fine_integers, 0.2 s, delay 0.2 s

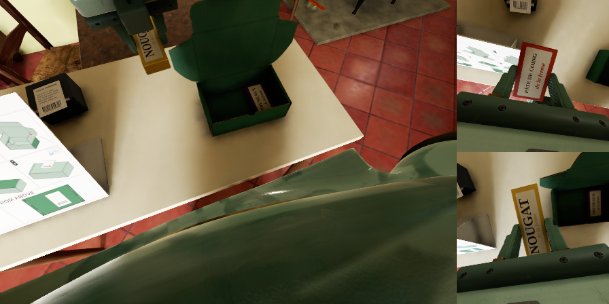R 457 -9 320, 36 0 -93, 1 -100 0, 40. L 457 255 335, 22 -1 -98, -1 -100 0, 53. Base. Camera 128 -22 547, 36 -14 -92, -38 -93 0
45707,-869,32008,30867,125,5734,4035,45664,25482,33451,31165,-167,3500,5275,0,0,0

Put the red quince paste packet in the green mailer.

45695,-801,32029,30858,126,5736,3926,45682,25498,33517,31159,-169,3505,5101,-2979,-8131,-146
